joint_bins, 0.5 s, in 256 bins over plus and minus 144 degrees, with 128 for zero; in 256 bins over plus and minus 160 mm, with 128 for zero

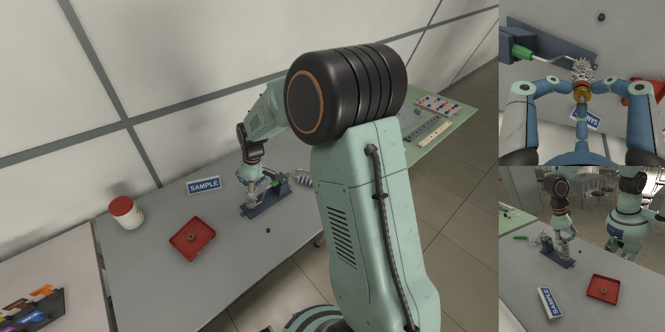R joints -2 27 105 0 42 -95, 476 15 151, -1 0 -100, -12 99 0, 30, tips 0 -23 132, 20 11 132, -20 11 133. Torso joints 291. Base. Camera 47 182 755, 65 -24 -73, -35 -94 0

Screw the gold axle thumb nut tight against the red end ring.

128 128 128 128 128 74 35 128 133 128 125 126 128 131 127 128 128 128 128 128
